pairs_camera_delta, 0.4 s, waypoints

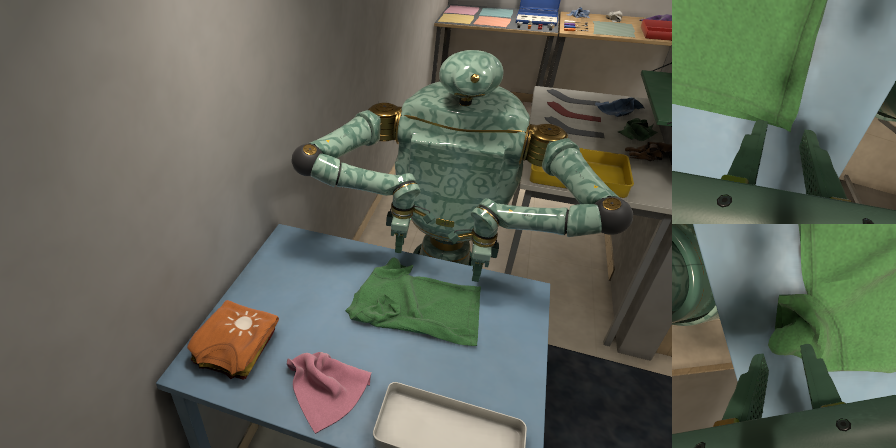R 199 66 1544, 1 80 59, -26 58 -78, 32. L 414 144 1458, 1 80 60, 26 -58 77, 32. Base. Camera 1072, -2 -80 -60

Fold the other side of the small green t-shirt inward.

R: position x=-4 y=+36 z=+40 rotation rx=-2.4 ry=-1.0 rz=+0.4 | L: position x=+4 y=+36 z=+28 rotation rx=-2.2 ry=+1.6 rz=+2.3 | base forward=+0 left=+0 turn_left=+0.0
